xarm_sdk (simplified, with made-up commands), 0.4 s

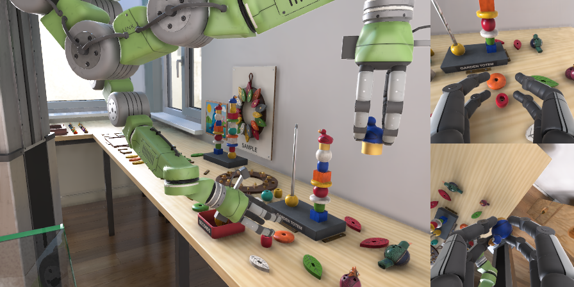R 602 -451 1108, 0 0 -100, -51 -86 0, 17, tips 19 -15 144, 18 18 145, -18 12 144, -18 -17 145. L 539 -154 830, 85 15 -50, 18 -98 0, 42, tips 18 29 147, 18 -29 147, -18 -29 147, -18 28 147. Base. Camera 324 -881 1191, 11 97 -22, 99 -11 1
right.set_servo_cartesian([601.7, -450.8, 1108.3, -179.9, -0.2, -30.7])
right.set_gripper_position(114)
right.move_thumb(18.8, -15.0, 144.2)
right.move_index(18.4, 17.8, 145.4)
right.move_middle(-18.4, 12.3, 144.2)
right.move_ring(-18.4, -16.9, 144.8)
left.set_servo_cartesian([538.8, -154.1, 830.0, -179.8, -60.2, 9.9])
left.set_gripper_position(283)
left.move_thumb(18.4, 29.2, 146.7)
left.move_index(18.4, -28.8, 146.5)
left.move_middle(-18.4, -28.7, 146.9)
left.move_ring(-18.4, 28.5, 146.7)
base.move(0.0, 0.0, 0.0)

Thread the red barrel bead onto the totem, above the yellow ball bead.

right.set_servo_cartesian([601.7, -450.2, 1108.9, -179.9, -0.2, -30.7])
right.set_gripper_position(11)
right.move_thumb(17.8, -9.0, 142.2)
right.move_index(19.4, 0.6, 138.4)
right.move_middle(-19.4, 6.2, 142.0)
right.move_ring(-17.9, -2.5, 138.8)
left.set_servo_cartesian([540.1, -153.3, 816.8, -180.1, -59.8, 10.0])
left.set_gripper_position(287)
left.move_thumb(18.4, 29.2, 147.2)
left.move_index(18.4, -29.0, 146.7)
left.move_middle(-18.4, -29.1, 147.0)
left.move_ring(-18.4, 28.7, 146.8)
base.move(0.1, 0.1, 0.0)
